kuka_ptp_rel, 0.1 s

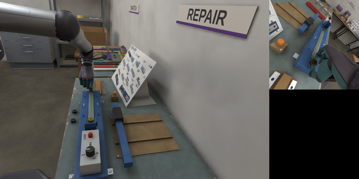R joints -4 96 65 74 85 -101 -9, 482 222 72, 0 -1 -100, 0 -100 1, 9, tips 17 29 107, 18 63 108, 7 45 63, -10 43 56, -22 41 51. Torso joints 851. Base. Camera 497 -621 511, 25 86 -45, 97 -24 8

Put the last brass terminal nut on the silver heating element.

GRIP(8.0)
SET_thumb({thumb_x -0.3, thumb_y -5.9, thumb_z 1.8})
SET_index({index_x -1.3, index_y 5.8, index_z 2.8})
